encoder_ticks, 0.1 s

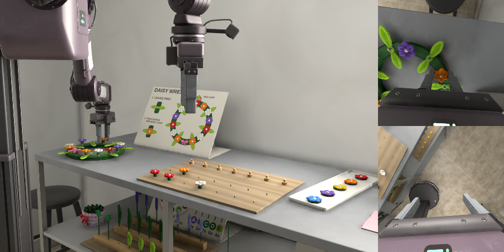R joints -31 120 23 122 -66 16 139, 393 -327 331, 0 0 -100, 0 -100 0, 110. L joints 2 12 85 73 14 -85 39, 93 661 40, -1 -1 -100, 66 75 -1, 34. Torso joints 850. Base. Camera 322 -1132 434, 9 98 -18, 100 -9 1
1697,3416,2309,3437,1292,2226,3633,110,2069,2184,3017,2877,2209,1080,2495,34,850,0,0,2048

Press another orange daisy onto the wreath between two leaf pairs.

1698,3415,2309,3437,1291,2226,3633,110,2071,2182,3021,2884,2209,1078,2493,28,850,0,0,2048
